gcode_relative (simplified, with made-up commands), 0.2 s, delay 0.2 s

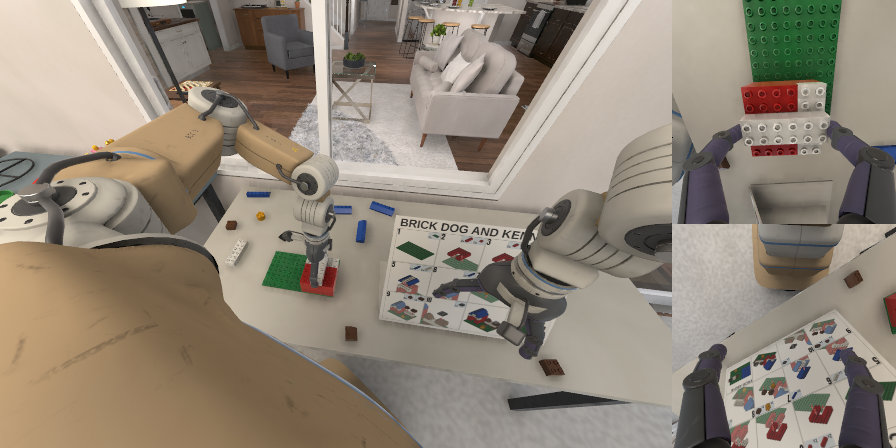R 344 -40 243, 0 0 -100, 0 100 0, 126, tips 0 -74 146, 0 74 147. L 296 312 82, 0 1 -100, 85 53 1, 88, tips 0 54 146, 0 -51 146. Base. Head 42 48. Camera 79 54 642, 50 45 -75, 67 -74 0

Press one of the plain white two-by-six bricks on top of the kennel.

T1 G91 G1 X0.3 Y0.2 Z-0.1
T2 G91 G1 X-0.1 Y0.1 Z2.9 A0.0 B0.0 C0.0 S88.1
T2 M100 (thumb) 0.0 21.5 0.9
T2 M100 (index) 0.0 -29.0 3.7
